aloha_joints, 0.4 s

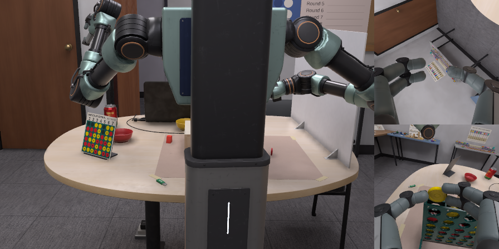R joints -18 58 127 126 -59 0, 341 -143 277, 4 97 -24, 98 1 20, 22, tips 0 -21 129, 12 15 130, -12 20 131. L joints 40 33 118 1 -100 -1, 603 462 488, 76 50 -42, -57 19 -80, 32, tips 0 25 130, 12 -24 131, -12 -24 131. Torso joints 698. Base. Camera -1015 165 570, 96 -7 -28, -7 -100 0
[0.697, 0.569, 2.067, 0.009, -1.748, -0.022, 0.25, 0.000, 0.025, 0.130, 0.012, -0.024, 0.131, -0.012, -0.024, 0.131, -0.318, 1.010, 2.210, 2.193, -1.035, -0.003, 0.17, 0.000, -0.021, 0.129, 0.012, 0.015, 0.130, -0.012, 0.020, 0.131, 0.698, 0.000, 0.000, 0.000]

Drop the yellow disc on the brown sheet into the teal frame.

[0.697, 0.569, 2.067, 0.009, -1.748, -0.023, 0.25, 0.000, 0.026, 0.129, 0.012, -0.023, 0.131, -0.012, -0.024, 0.131, -0.317, 0.979, 2.196, 2.169, -1.058, -0.003, 0.05, 0.000, -0.015, 0.126, 0.012, 0.015, 0.130, -0.012, 0.013, 0.127, 0.698, 0.000, 0.000, 0.000]
